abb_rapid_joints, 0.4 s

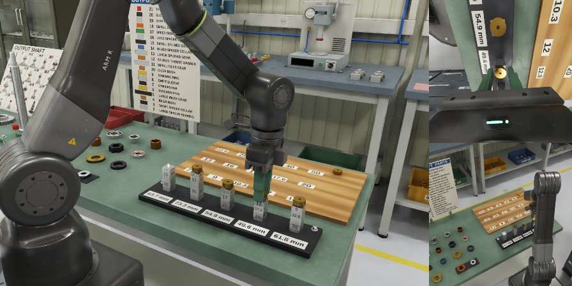R joints 27 34 98 0 48 -120, 418 -255 71, 0 1 -100, 100 4 0, 32. Torso joints 381. Base. Camera -263 -513 468, 81 45 -37, 50 -87 2
MoveAbsJ [27.1,34.2,97.7,0.3,48.4,-119.7], vmax, fine, tool0;
g_MoveTo 32.4;
Set_torso [380.7];
Set_base [0.0,0.0,0.0];

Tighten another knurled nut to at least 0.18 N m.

MoveAbsJ [27.0,34.0,97.9,-0.1,48.0,-148.7], vmax, fine, tool0;
g_MoveTo 0.4;
